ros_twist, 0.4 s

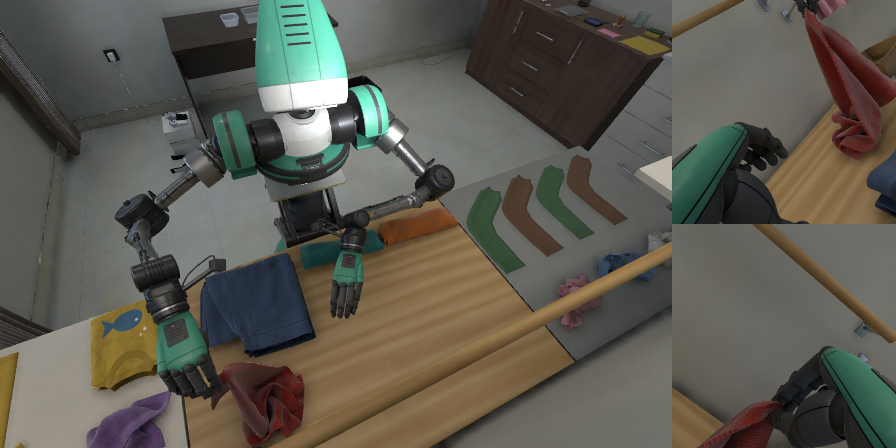R 649 -351 1115, 51 8 -86, 85 14 51, 1, tips 15 39 124, 20 56 127, 4 54 127, -12 47 121, -28 49 110. L 522 -62 955, 43 -25 -87, -75 43 -50, 70, tips 15 -5 124, 21 -89 125, 4 -89 125, -12 -90 122, -27 -90 109. Base. Camera 834 -192 1738, -57 22 -80, 35 94 1

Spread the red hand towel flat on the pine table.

right_twist: {linear: {x: -0.002, y: 0.010, z: 0.033}, angular: {x: 0.01, y: -0.03, z: -0.01}}
right_gripper: {position: 0.000}
right_thumb: {thumb_x: 0.000, thumb_y: 0.000, thumb_z: 0.000}
right_index: {index_x: -0.002, index_y: -0.003, index_z: -0.001}
right_middle: {middle_x: 0.000, middle_y: 0.000, middle_z: 0.000}
right_ring: {ring_x: 0.000, ring_y: 0.000, ring_z: 0.000}
right_little: {little_x: 0.000, little_y: 0.000, little_z: 0.000}
left_twist: {linear: {x: 0.000, y: 0.000, z: 0.000}, angular: {x: 0.00, y: 0.00, z: 0.00}}
left_gripper: {position: 0.070}
left_thumb: {thumb_x: 0.000, thumb_y: 0.000, thumb_z: 0.000}
left_index: {index_x: 0.000, index_y: 0.000, index_z: 0.000}
left_middle: {middle_x: 0.000, middle_y: 0.000, middle_z: 0.000}
left_ring: {ring_x: 0.000, ring_y: 0.000, ring_z: 0.000}
left_little: {little_x: 0.000, little_y: 0.000, little_z: 0.000}
cmd_vel: {linear: {x: 0.000, y: 0.000}, angular: {z: 0.000}}
